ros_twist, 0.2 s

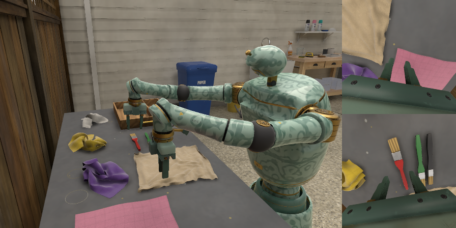R 687 -331 88, 7 0 -100, -100 6 -7, 53. L 681 145 111, 0 -1 -100, 2 100 -1, 29. Base. Camera 886 816 563, -31 -89 -33, -94 33 0

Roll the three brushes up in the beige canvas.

right_twist: {linear: {x: -0.005, y: -0.022, z: -0.003}, angular: {x: -0.02, y: 0.02, z: 0.20}}
right_gripper: {position: 0.056}
left_twist: {linear: {x: 0.000, y: 0.006, z: 0.000}, angular: {x: 0.00, y: 0.00, z: 0.00}}
left_gripper: {position: 0.029}
cmd_vel: {linear: {x: 0.000, y: 0.000}, angular: {z: 0.00}}
